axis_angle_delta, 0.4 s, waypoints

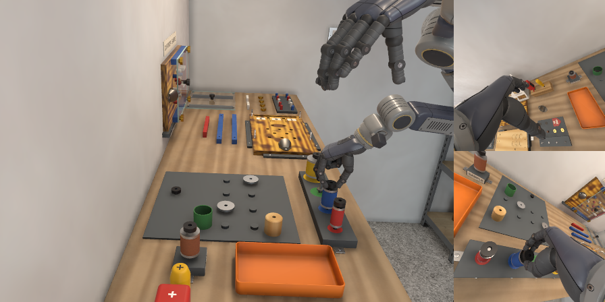R 326 -205 101, 1 0 -100, 81 -58 0, 18, tips 9 31 124, 25 61 125, 6 67 126, -10 42 56, -22 42 51. L 506 107 459, 0 0 -100, -100 0 0, 96, tips 15 12 123, 21 -106 124, 4 -106 125, -13 -107 122, -28 -104 102. Base. Camera 821 569 574, -24 -88 -41, -97 24 4

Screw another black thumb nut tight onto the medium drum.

right position: 0.1 -0.8 0.9; rotation: -0.33 0.35 -0.88 0.7; gripper: 2.7; thumb: -0.1 -0.5 0.0; index: 0.0 0.5 0.0; middle: -0.1 0.5 0.0; ring: 0.1 -0.1 0.0; little: 0.0 -0.1 0.1
left position: 0.0 0.0 0.0; rotation: 0.86 0.50 0.09 0.1
base: 0.0 0.0 0.0
